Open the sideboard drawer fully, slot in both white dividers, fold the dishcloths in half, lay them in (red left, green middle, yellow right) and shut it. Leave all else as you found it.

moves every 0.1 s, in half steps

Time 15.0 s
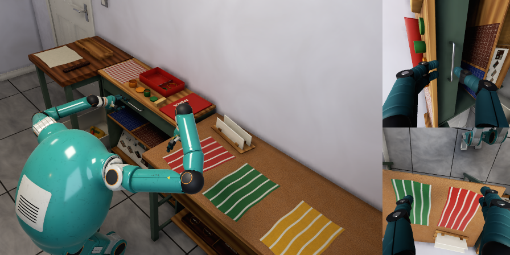C538 R505761536500600500418500557126t500425646i512574647m488574647e513731469 L408811705564548560465588468028t500523645i512478647m488478647e307792632

L475512499491496508500e491494498
L486508501495498505500
hold
hold
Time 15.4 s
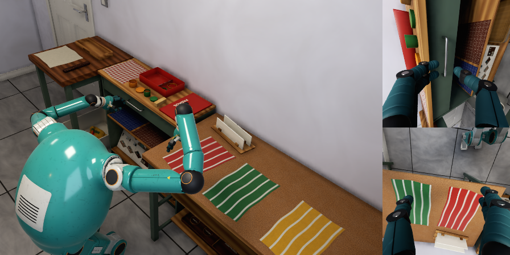C538 R505761536500600500418500557126t500425646i512574647m488574647e513731469 L404813705561553559462585463028t500523645i512478647m488478647e305791631

L502500502
L510508510
L521520524
L535532540
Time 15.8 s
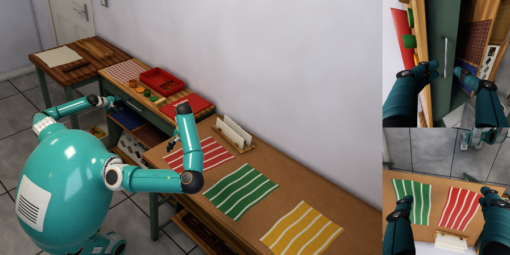C538 R505761536500600500418500557126t500425646i512574647m488574647e513731469 L407815707561553559462585463028t500523645i512478647m488478647e308792632

L543540550
L546540552
L543538548500500500500
L532532538
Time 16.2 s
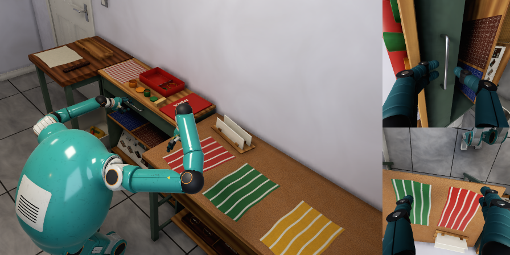C538 R505761536501600500418500557126t500425646i512574647m488574647e513731469 L416823718561553559462585463028t500523645i512478647m488478647e322796637

L527526529
L521520524
L521518520
L515514515
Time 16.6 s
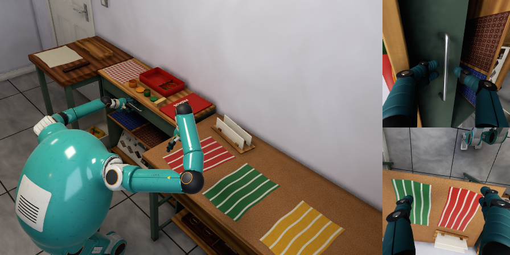C538 R505761536501600500418500557126t500425646i512574647m488574647e513731469 L421828723561553559462585463028t500523645i512478647m488478647e330797638

L510510510
L505506505
hold
hold
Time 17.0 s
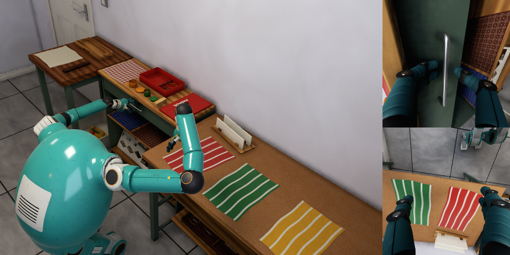C538 R505761536500600500418500557126t500425646i512574647m488574647e513731469 L423830725561553559462585463028t500523645i512478647m488478647e333797639

hold
Lt500495500i500505500m500505500
hold
Lt500495500i500505500m500505500
Lt500495500i500505500m500505500
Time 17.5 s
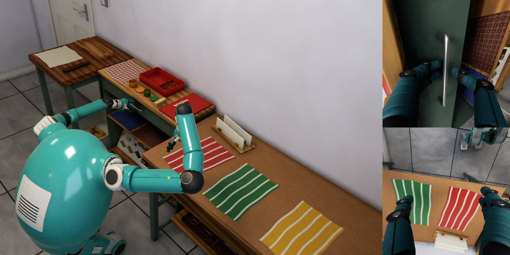C538 R505761536500600500418500557126t500425646i512574647m488574647e513731469 L423830725561553559462585463018t500518645i512483647m488483647e333797639

Lt500495500i500505500m500505500
Lt500495500i500505500m500505500
Lt500495500i500505500m500505500
Lt500495500i500505500m500505500
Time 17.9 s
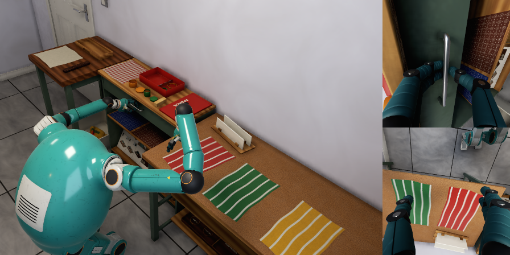C538 R505761536500600500418500557126t500425646i512574647m488574647e513731469 L423830725561553559462585463007t500512645i512488647m488488647e333797639

Lt500495500i500505500m500505500
Lt500495500i500506500m500506500
Lt500499499i500502499m500502499
Lt500489494i500509495m500509495
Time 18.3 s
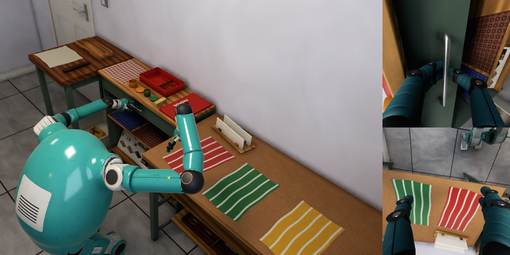C538 R505761536500600500418500557126t500425646i512574647m488574647e513731469 L423830725561553559462585463001t500509646i512491648m488491648e333797639

Lt500479488i500517491m500517491
Lt500473483i500523488m500522488
Li500520489
L498490498t500478486i500517491m500517491
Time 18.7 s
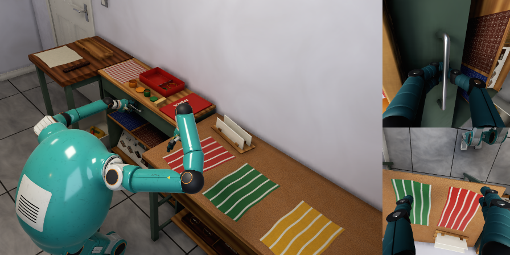C538 R505761537500600500418500557126t500425646i512574647m488574647e513731469 L423831725561554559461584463000t500503642i512498644m488498644e333797639

L485490487
L464490467500500500500
L444490446i500517491
L428488431500500500500
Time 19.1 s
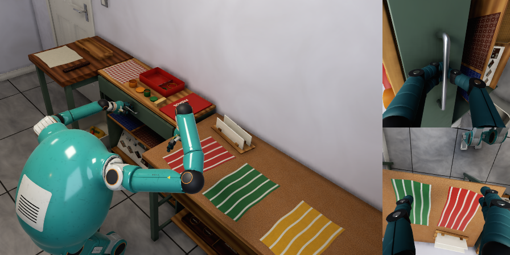C538 R505761537500600500418500557126t500425646i512574647m488574647e513731469 L415831717561554558461584462000t500503642i512498644m488498644e324799636

L421488425498500500500m500517491
L421490423
L421490423500502502500t500478486
L421490423500502502500
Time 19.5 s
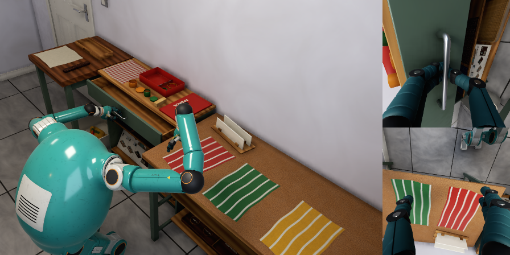C538 R505761537500600500418500557126t500425646i512574647m488574647e513731469 L398831701560556558460583461000t500503643i512498644m488499644e303798626

L421490425
L421490425498500502500
L423490424t500477485
L423490424i500517490
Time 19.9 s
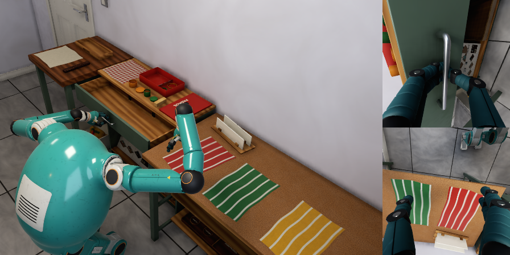C538 R505761537500600500418500557126t500425646i512574647m488574647e513731469 L381831685559557557459582460000t500504643i512499644m488499644e286792613

L431490433498502500500
L447490450
L464492465
L474492475
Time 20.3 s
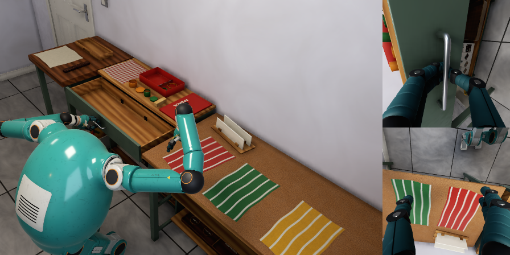C538 R505761537500600500418500557126t500425646i512574647m488574647e513731469 L371831675559558556459582460000t500504643i512499644m488499644e275786601

L480492482
L485492487
L490492492
hold
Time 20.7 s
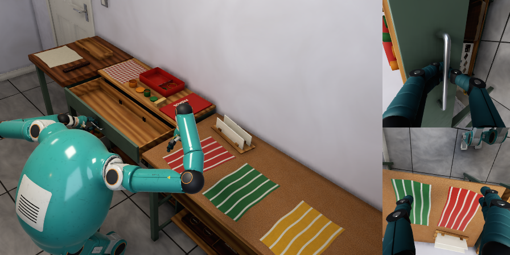C538 R505761537500600500418500557126t500425646i512574647m488574647e513731469 L369831673560557556459582460000t500504643i512499644m488499644e273785598

hold
L495492495
hold
Le498504492
L493492495e502528479
Le508548470
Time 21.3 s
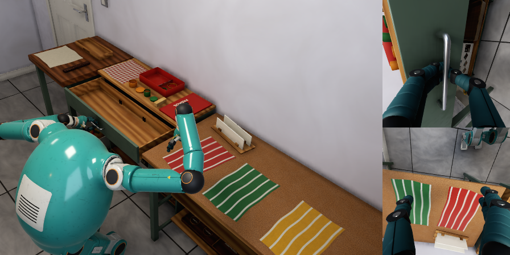C538 R505761537500600500418500557126t500425646i512574647m488574647e513731469 L369831673559558556459582460000t500504643i512499644m488499644e273788597

Lm500517490e515560464
L493492495500498500500e521562463
Le525564464
Le531564465
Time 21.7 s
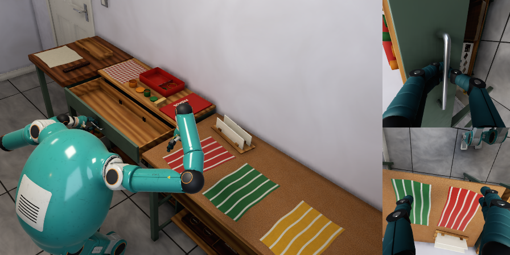C538 R505761537500600500418500557126t500425646i512574647m488574647e513731469 L369831673559557557459582460000t500504643i512499644m488499644e278802590

Le538564466
Le544564466
L491492496e551564469
Rt500504500i500496500m500496500 Lt500482489i500513493m500513493e552556473
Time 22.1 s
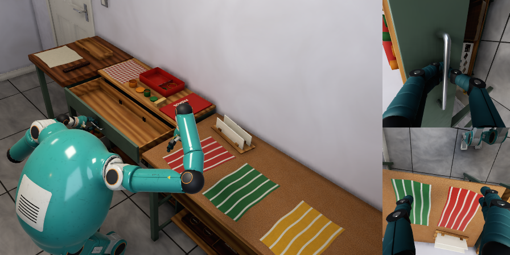C538 R505761537500600500418500557126t500425646i512574647m488574647e513731469 L369831673559557556459582460000t500504643i512499644m488499644e289816584

Rt500512500i500488500m500488500 L493494495t500493497i500505498m500505498e535534482
Lt500501500i500499500m500499500e513512493
Rt500510499i500489499m500489499 L495496497t500502500i500498500m500498500
Rt500507499i500490499m500490499 L498498498t500503499i500497499m500497499
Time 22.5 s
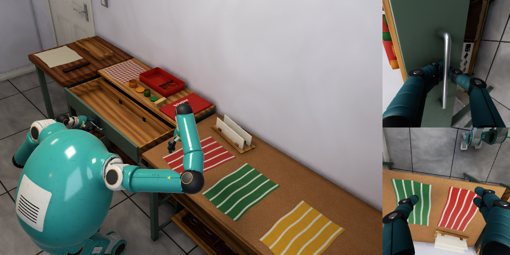C538 R505761537500600500418500557107t500437646i512561647m488561647e513731469 L369830673559557557459582460000t500507644i512496646m488496646e293821582

Rt500506500i500489500m500489500 L502502498t500503499i500497499m500497499
Rt500506500i500488500m500488500 L502502498t500512500i500486500m500485500
Rt500506500i500487500m500487500 L494496491t500515501i500483501m500483501
Rt500508500i500488500m500488500 L484486483t500511501i500487501m500487501
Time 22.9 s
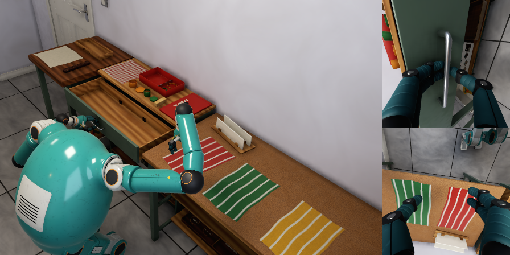C538 R505761537500600500418500557086t500445645i512547647m488547647e513731469 L368829672559557557459582460015t500517644i512485645m488485645e293821581

Rt500508500i500488500m500488500 L476472474498502502500t500504501i500494501m500495501
Rt500509500i500488500m500488500 L473460471499504506500i500499501
Rt500509500i500488500m500488500 L483452475497510515500
Rt500509500i500488500m500488500 L494446483495516526500
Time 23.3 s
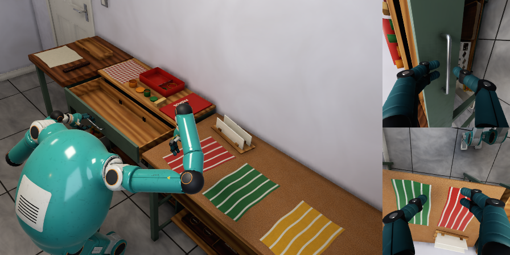C538 R505761536500600500418500557062t500455646i512533647m488533647e513731469 L363822667558561554453579461025t500522645i512479647m488480646e286815581

Rt500509500i500488500m500488500 L506442489495522534500
Rt500512500i500495500m500495500 L512438491494526538500
Rt500512500i500495500m500495500 L515438493492526540500
Rt500512500i500497500m500497500 L517438492492526542500e505400611
